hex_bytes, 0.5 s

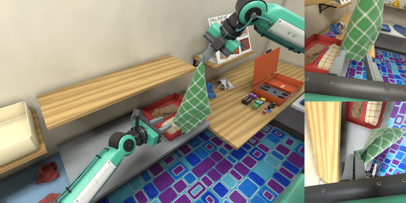R 191 265 599, -42 86 28, 73 51 -46, 2. L 47 493 493, 72 21 66, 68 0 -74, 40. Base. Camera 1605, 0 61 79, 100 1 0

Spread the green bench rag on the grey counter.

7C28327D08086394F3FF68007FF805800800800A39800800800
